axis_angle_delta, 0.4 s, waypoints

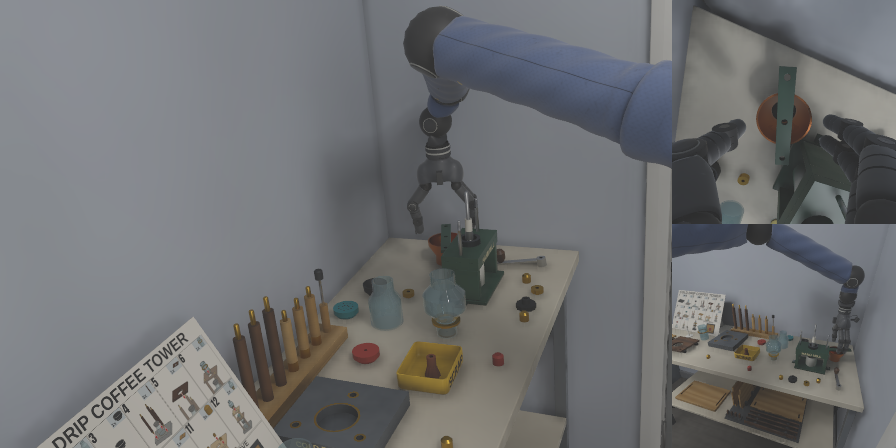R 443 -1061 882, -1 0 -100, -100 8 1, 101, tips 0 -62 177, 15 61 178, -15 61 178. Base. Camera 506 687 1620, 11 -92 -37, -99 -6 -13

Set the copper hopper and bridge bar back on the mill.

position: 0.0 -0.1 -4.5; rotation: 0.11 0.16 0.98 0.5; gripper: 10.2; thumb: 0.0 0.0 0.0; index: 0.0 0.0 0.0; middle: 0.0 0.0 0.0
base: 0.0 0.0 0.0
